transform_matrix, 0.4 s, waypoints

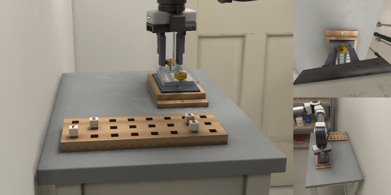R 496 -377 925, 0 -1 -100, -99 12 0, 34. Base. Camera 1052 552 1168, -44 -84 -30, -88 47 0
matrix: -0.124 -0.992 -0.003 0.496 -0.992 0.124 -0.006 -0.377 0.007 0.003 -1.000 0.925; gripper: 0.034
base: 0.000 0.000 0.000

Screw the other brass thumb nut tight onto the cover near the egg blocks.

matrix: 0.367 -0.930 0.000 0.496 -0.930 -0.367 -0.007 -0.377 0.007 0.002 -1.000 0.926
